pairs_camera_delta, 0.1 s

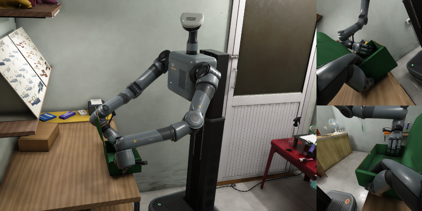R -187 228 1639, 55 68 48, 34 34 -88, 4, tips 15 38 123, 24 58 124, 6 58 124, -14 58 119. L -170 313 1416, -12 79 60, 26 61 -75, 5, tips 16 -37 122, 25 -58 123, 6 -58 124, -14 -61 120. Base. Camera 807, 4 -94 -34

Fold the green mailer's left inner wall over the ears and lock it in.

R: position x=+1 y=+5 z=+4 rotation rx=+1.1 ry=+1.2 rz=-2.4 grip=-3 thumb thumb_x=+7 thumb_y=+28 thumb_z=-12 index index_x=-1 index_y=-18 index_z=-8 middle middle_x=+0 middle_y=-6 middle_z=-3 ring ring_x=+0 ring_y=-1 ring_z=-1 | L: position x=-2 y=-1 z=+2 rotation rx=+0.4 ry=+0.1 rz=+0.1 grip=-4 thumb thumb_x=+4 thumb_y=-24 thumb_z=-10 index index_x=-1 index_y=+10 index_z=-4 middle middle_x=+0 middle_y=+6 middle_z=-3 ring ring_x=+0 ring_y=+1 ring_z=+0 | base forward=+0 left=+0 turn_left=+0.0
